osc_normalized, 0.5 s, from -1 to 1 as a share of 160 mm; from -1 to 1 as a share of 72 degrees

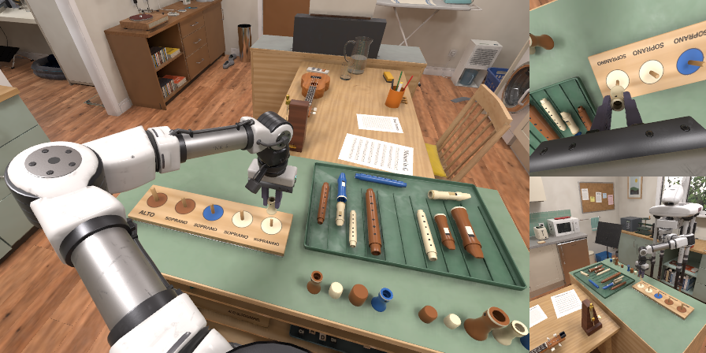R 711 6 128, 0 0 -100, 26 97 -1, 21. Base. Camera 253 4 655, 72 3 -69, 5 -100 0

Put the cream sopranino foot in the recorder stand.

[0.002, 0.000, -0.116, 0.000, 0.001, 0.031, 1.00, 0.000, 0.000, 0.000]
